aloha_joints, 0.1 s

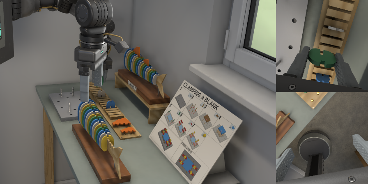R joints 129 21 -129 85 -71 38 148, 581 -252 442, 0 0 -100, 0 -100 0, 110. L joints 88 79 -114 94 -70 -8 49, 354 625 137, -8 12 -99, 83 56 0, 46. Torso joints 835. Base. Camera 870 -1209 835, -16 92 -37, 98 19 7
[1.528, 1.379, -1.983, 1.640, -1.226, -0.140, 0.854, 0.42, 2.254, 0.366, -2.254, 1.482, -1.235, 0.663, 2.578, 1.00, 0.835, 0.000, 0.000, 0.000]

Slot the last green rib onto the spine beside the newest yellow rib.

[1.555, 1.291, -1.972, 1.761, -1.290, -0.153, 1.059, 0.36, 2.251, 0.368, -2.254, 1.483, -1.233, 0.660, 2.579, 1.00, 0.836, 0.000, 0.000, 0.000]
